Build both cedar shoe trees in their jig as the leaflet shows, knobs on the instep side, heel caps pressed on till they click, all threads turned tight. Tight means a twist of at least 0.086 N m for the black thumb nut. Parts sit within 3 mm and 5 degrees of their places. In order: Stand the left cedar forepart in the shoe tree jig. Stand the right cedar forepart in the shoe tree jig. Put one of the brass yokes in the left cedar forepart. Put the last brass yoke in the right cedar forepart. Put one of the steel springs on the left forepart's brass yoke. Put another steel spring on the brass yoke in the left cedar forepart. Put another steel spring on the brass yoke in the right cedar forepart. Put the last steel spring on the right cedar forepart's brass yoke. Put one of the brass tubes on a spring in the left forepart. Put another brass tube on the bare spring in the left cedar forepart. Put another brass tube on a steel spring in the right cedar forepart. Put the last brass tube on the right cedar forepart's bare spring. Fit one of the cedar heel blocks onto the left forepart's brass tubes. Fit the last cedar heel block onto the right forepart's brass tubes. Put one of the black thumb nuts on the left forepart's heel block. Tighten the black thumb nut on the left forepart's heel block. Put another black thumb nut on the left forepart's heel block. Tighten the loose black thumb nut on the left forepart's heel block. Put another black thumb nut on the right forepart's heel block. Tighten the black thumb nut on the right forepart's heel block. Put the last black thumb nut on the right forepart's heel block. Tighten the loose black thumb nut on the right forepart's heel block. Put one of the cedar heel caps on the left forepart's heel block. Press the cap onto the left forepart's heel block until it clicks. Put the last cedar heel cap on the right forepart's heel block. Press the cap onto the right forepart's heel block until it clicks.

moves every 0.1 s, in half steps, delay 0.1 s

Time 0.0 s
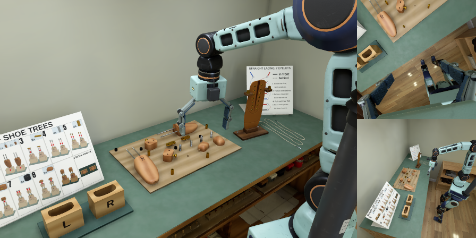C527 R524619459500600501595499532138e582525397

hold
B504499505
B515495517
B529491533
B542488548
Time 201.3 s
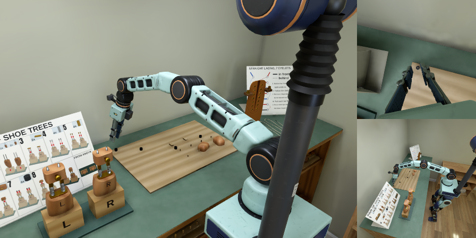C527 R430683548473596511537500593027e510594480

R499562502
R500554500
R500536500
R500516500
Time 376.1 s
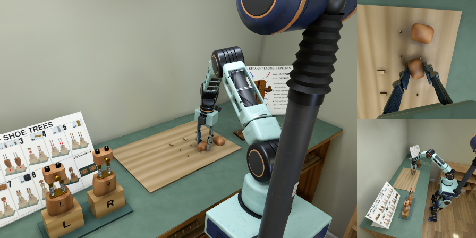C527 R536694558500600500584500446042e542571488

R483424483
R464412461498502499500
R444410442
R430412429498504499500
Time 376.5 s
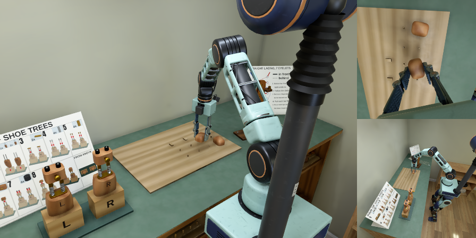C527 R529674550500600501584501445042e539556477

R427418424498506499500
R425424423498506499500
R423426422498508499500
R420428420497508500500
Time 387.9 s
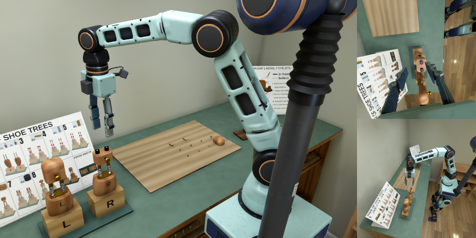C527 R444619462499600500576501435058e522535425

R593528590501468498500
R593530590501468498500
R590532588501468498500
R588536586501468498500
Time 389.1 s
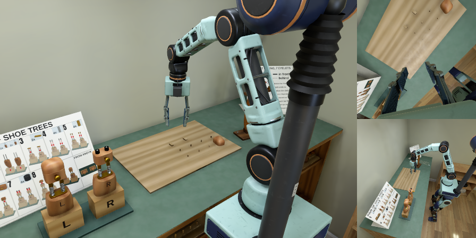C527 R506645523501600500600499507058e539536451

R588550584502468501500
R585550584502468501500
R585552587503468500500
R586552585503470500500
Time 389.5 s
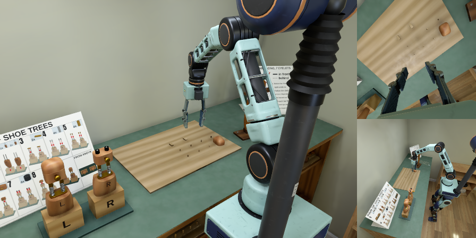C527 R526657542500600500595500531058e544545466

R586552582503476500500
R586556582503480500500
R583558583503484500500
R578558579503488500500
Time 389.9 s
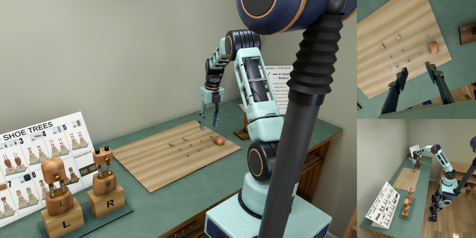C527 R545669560500600500589500546058e552558482

R569556568503492500500
R554550552
R532540534
R514528518
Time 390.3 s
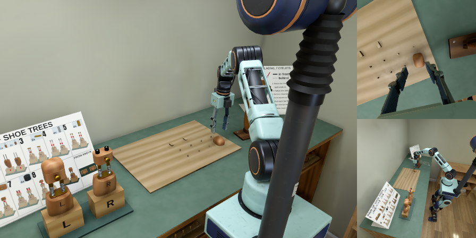C527 R557680571500600500587500550058e558572492

R504514508
hold
hold
hold
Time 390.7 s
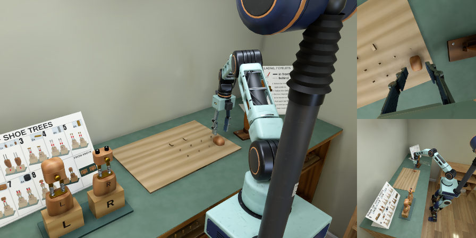C527 R558682572500600501587499550058e559573493

hold
R498512499
R500526497500498500500
R500548497
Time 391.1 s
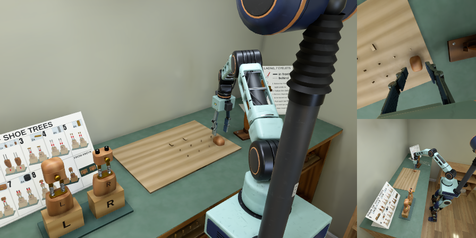C527 R557683572500600501587499550058e559573493

R501560498497500500500
R498552499
R500534500
R500516500
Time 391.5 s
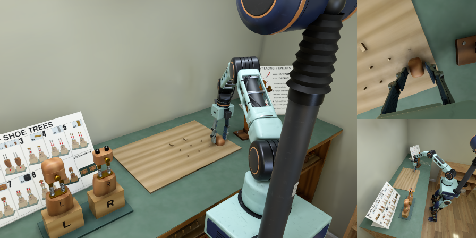C527 R557695572500600499587500550058e559581496

R500504500
hold
hold
R500500500500500500460
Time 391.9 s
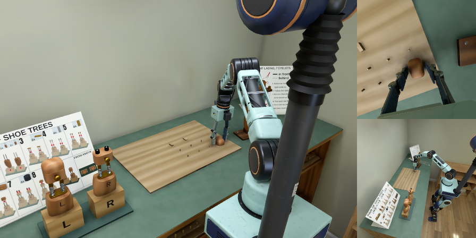C527 R557696572500600500587500550058e559581496

R500500500500500500460
R500500500500500500460
R500500500500500500460
R500500500500500500490
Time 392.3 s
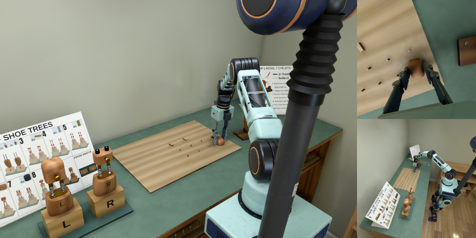C527 R557696572500600500587500550043e559581496

R500500500500500500490
R500500500500500500490
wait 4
R500488500
R498472499
R491448491
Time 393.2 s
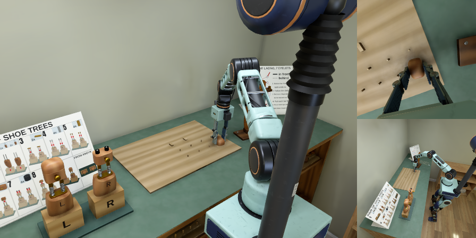C527 R557694572500600500587500550042e559579495

R481432481500502500500
R459426458500506500500
R437428434500512500500
R422436421498518499500
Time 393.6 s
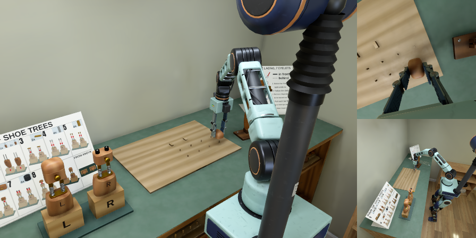C527 R551680565500600501588500547042e554563486

R416444414496524499500
R418448413496530499500
R418448413497536500500
R418448413498540499500
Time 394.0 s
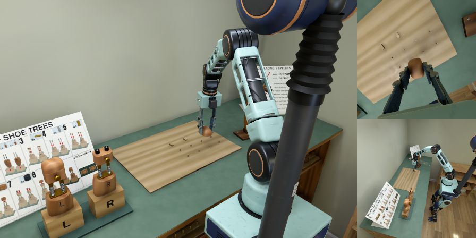C527 R533667546500600501596500529042e545548471

R415448413498540499500
R415448413497540500500
R415448413497542500500
R415448413497540500500
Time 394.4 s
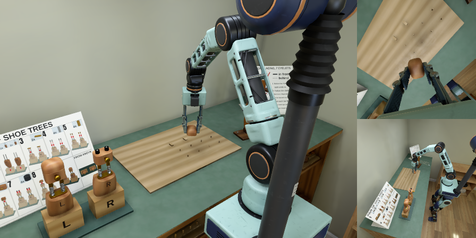C527 R514655527500600501600500498042e538538454

R416450414497540500500
R416450414497540500500
R415450413498540499500
R414450410498540499500
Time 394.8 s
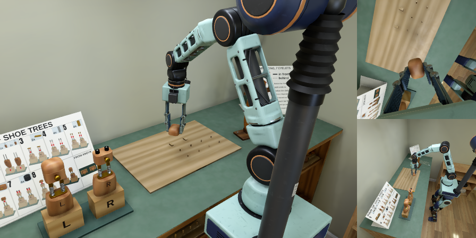C527 R496644508500600501595500467042e536533440

R415450413497540500500
R415450413497542500500
R415454413497540500500
R413454412500536500500
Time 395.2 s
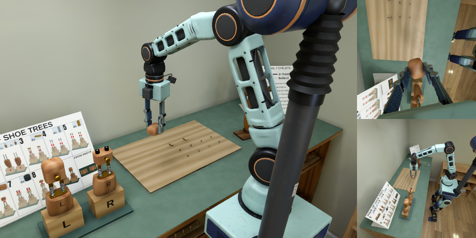C527 R477633489500600500580500440042e534531430

R413456412500532500500
R414458410499526502500
R416462414497520500500
R427472424497512500500
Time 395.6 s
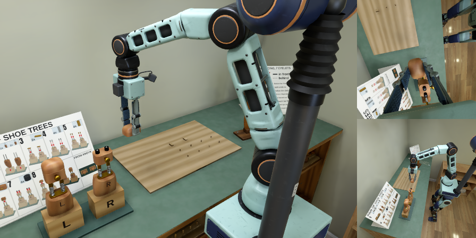C527 R458623469500600500565500424042e530532424

R437484437499506502500
R457496457
R478504476
R491506491
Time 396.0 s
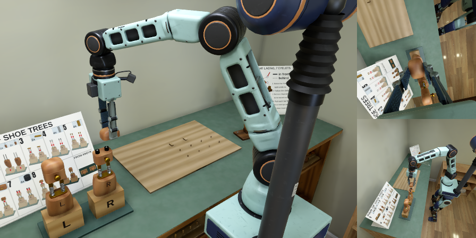C527 R446620457500600500561500421042e525534422

R497504498
R498502499
hold
hold
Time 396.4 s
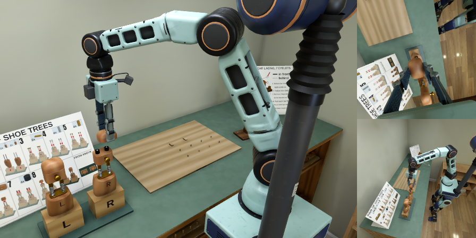C527 R445621456500600500562500421042e525534422

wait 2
R498502499
R497504498
R495508496
R495508496
R495508496
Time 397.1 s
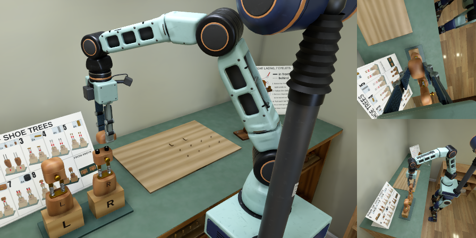C527 R445622456500600500562500421042e524534422

R494508495
R495508494
R496508495
R495508496
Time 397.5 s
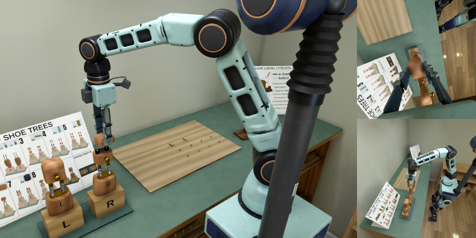C527 R443624455500600500562500421042e523535422

R495508496
R495508496
R495508496
R495508496
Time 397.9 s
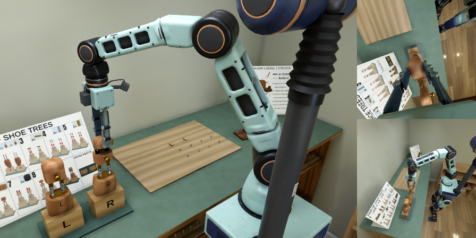C527 R442626454500600500562500421042e521535422

R495508496
R497510498
R498510499
R500510500
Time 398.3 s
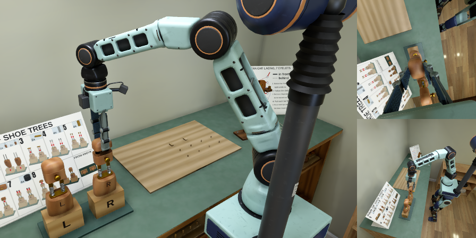C527 R441628453500600500562500421042e521536422

R500510500
R500510500
R500510500
R500510500
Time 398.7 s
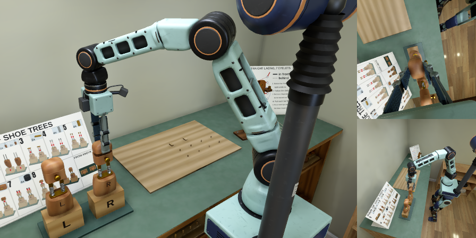C527 R441630453500600500562500421042e520536422

R500510500
R500510500
R500510500
R500500500
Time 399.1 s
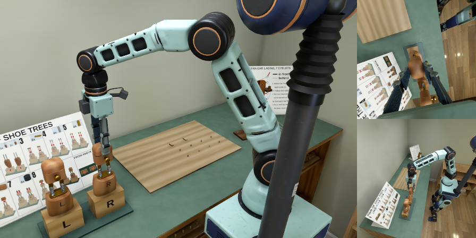C527 R441632453499600500562500421042e520536422

hold
hold
hold
hold
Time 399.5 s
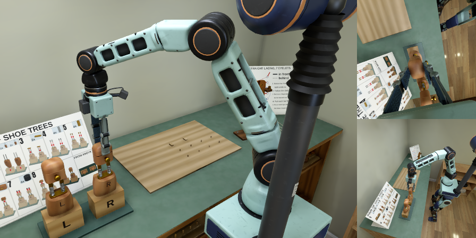C527 R441632453500600500562500421042e520536422

hold
R500500500501500498513
hold
R500500500
hold
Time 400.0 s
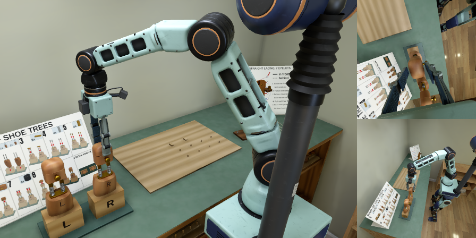C527 R441632453500600500562500421055e519537422

R500494500
R500480500
R500468500
R500464500
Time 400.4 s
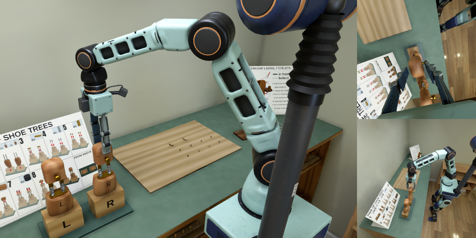C527 R441628453500600500562500421055e520536422

R502470501
R500484500
R500496500
hold
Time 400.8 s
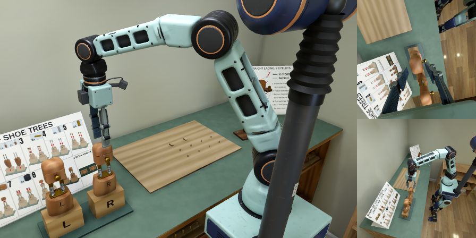C527 R441624453500600500562500421055e521535422

R500500500500500500464
R500500500
hold
hold
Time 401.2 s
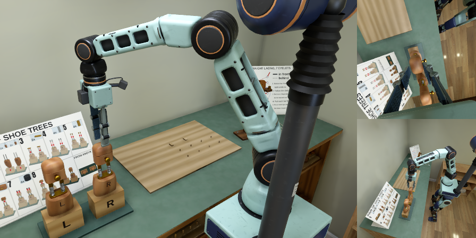C527 R441624453500600500562500421028e521535422

hold
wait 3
R500502500
R500506500
R500510500
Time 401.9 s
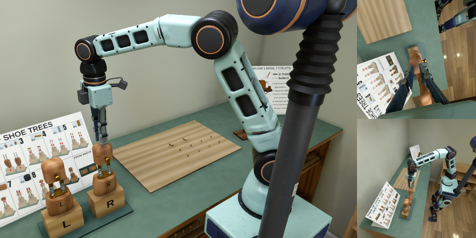C527 R441624453500600500562500421019e521535422

R500512500
R500512500
R500510500
R500516500
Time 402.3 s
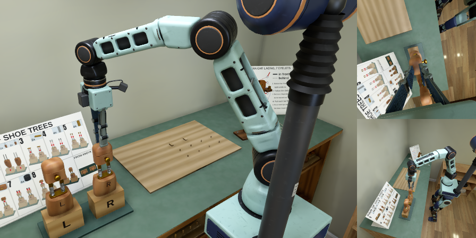C527 R441626453500600500562500421019e521536422

R500520500
R500524500
R500530500
R500532500
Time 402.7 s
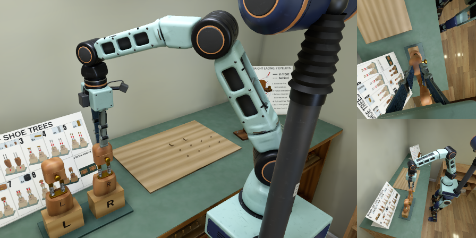C527 R441626453499600501562501421019e521536422

R500538500
R496504502500500500500
R497504500498500499500
R499504502498500499500
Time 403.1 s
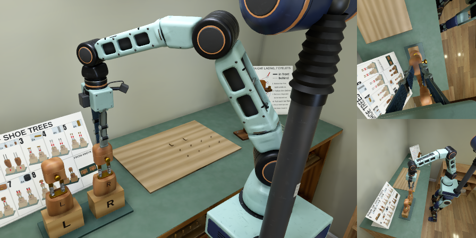C527 R441626454499600501562501421019e521536422

hold
hold
hold
R501492498
R501478496498500499540
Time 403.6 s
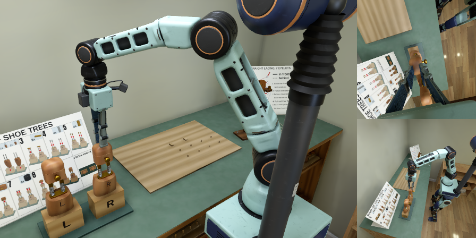C527 R441626453500600500562500421019e521536422

R499462484500500500540
R499456467500500500540
R497464433501500498540
R493478408501500498540
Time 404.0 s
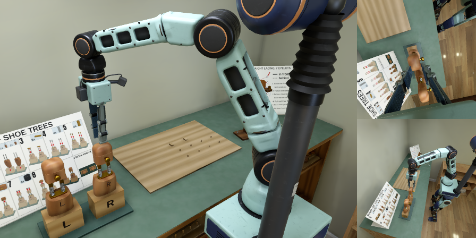C527 R441618448500600500561500421045e524534419

R493490398500500500540
R496498410500500500540
R495500435498500499530
R495502462
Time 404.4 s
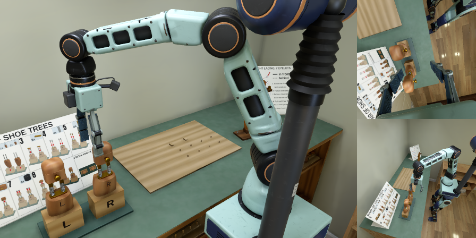C527 R440616429500600501561501421094e526533414

R497502483
R501500496
hold
hold
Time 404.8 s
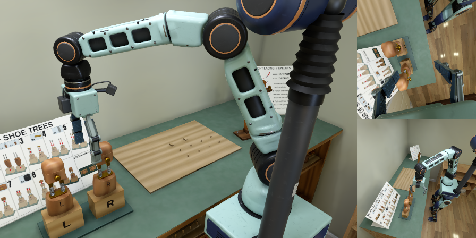C527 R439616424500600500561500421110e525533413

hold
hold
hold
hold
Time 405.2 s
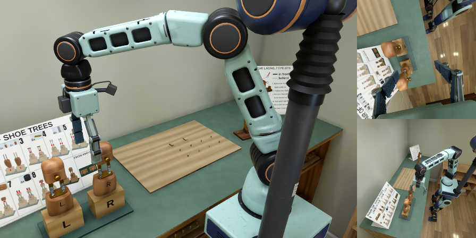C527 R439616424500600500561500421110e525533413

hold
hold
hold
hold
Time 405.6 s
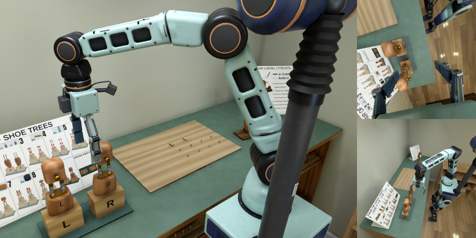C527 R439616424500600500561500421110e525533413

done
